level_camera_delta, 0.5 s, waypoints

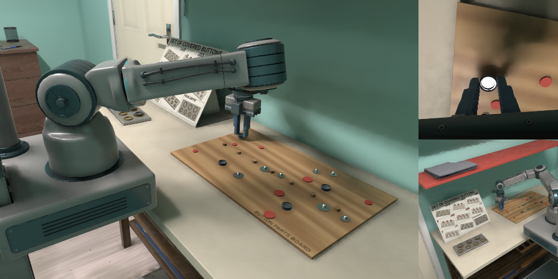R 116 449 1019, 1 100 0, 78 -1 -62, 24. Base. Camera 484, 1 43 90, 100 -2 0

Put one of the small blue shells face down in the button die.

R422474539500493500495 B500500500
